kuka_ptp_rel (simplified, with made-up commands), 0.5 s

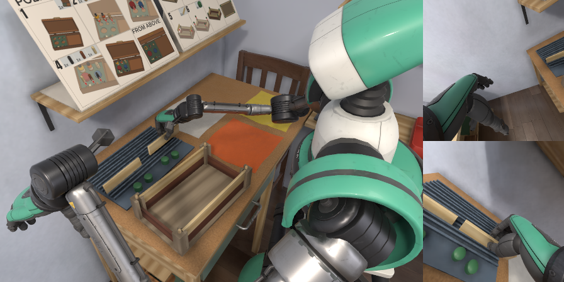R joints 36 34 -36 100 9 -75 52, 591 -210 892, 17 -5 -98, 95 -25 17, 3, tips 15 39 125, 21 57 126, 4 57 126, -13 63 121, -28 65 109. L joints 48 41 -6 108 43 -106 17, 522 322 1111, 0 0 -100, -100 0 0, 96, tips 15 12 123, 21 -106 124, 4 -106 125, -13 -107 122, -28 -104 102. Torso joints 285. Base. Camera 146 525 1585, 25 -72 -65, -94 -33 0

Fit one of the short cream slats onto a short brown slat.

R: PTP_REL {A1 -0.76, A2 1.73, A3 0.63, A4 2.80, A5 2.03, A6 0.03, A7 -1.59}
R: GRIP(0.0)
